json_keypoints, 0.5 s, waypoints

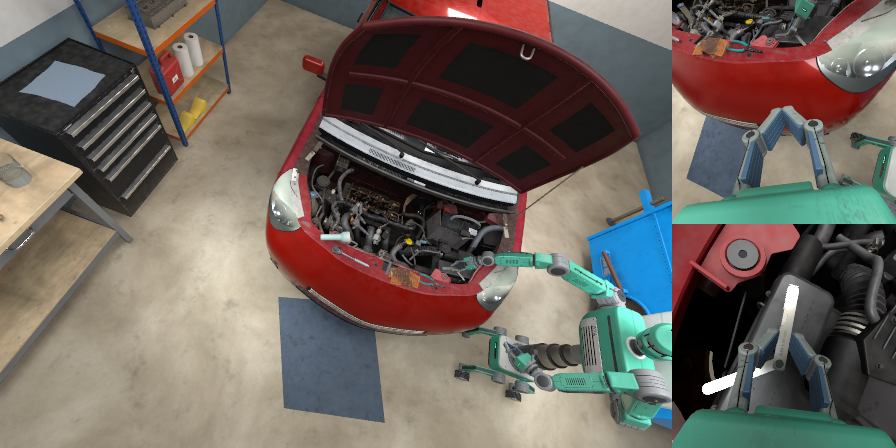R 780 -275 17, 53 22 -82, 39 -92 0, 15. L 546 145 216, 47 -67 -58, -82 -58 0, 0. Base. Camera 1617 649 1633, -1 -49 -87, -93 -32 19
{"right": {"points": [716.0, -302.1, 114.8, 772.9, -259.6, 16.6, 786.3, -291.4, 16.6]}, "left": {"points": [488.9, 224.8, 285.0, 537.7, 139.1, 216.0, 554.0, 150.7, 216.0]}, "base": [0.0, 0.0, 0.000]}

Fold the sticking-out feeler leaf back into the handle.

{"right": {"points": [713.8, -299.7, 176.9, 773.4, -263.5, 78.7, 781.3, -281.9, 78.8]}, "base": [0.0, 0.7, 0.000]}
